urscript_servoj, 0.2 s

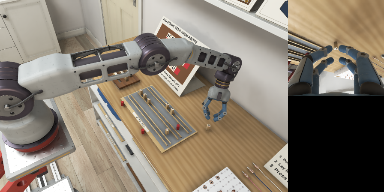R joints 11 81 34 -17 79 47, 894 -211 82, -29 -24 -93, 61 -80 1, 15, tips 18 -16 145, 18 15 145, -18 15 145, -18 -14 145. Torso joints 540. Base. Camera 295 -554 834, 38 59 -72, 85 -53 1
servoj([0.1954, 1.4222, 0.6014, -0.2972, 1.3821, 0.8227])
rq_move(225)
set_thumb([0.018, -0.016, 0.145])
set_index([0.018, 0.015, 0.145])
set_middle([-0.018, 0.015, 0.145])
set_ring([-0.018, -0.014, 0.145])
set_torso([0.540])
set_base([0.000, 0.000, 0.0000])

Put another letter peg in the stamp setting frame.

servoj([0.2595, 1.3403, 0.7368, -0.1286, 1.2420, 1.0492])
rq_move(232)
set_index([0.018, 0.013, 0.145])
set_middle([-0.018, 0.014, 0.145])
set_base([0.000, 0.000, 0.0001])
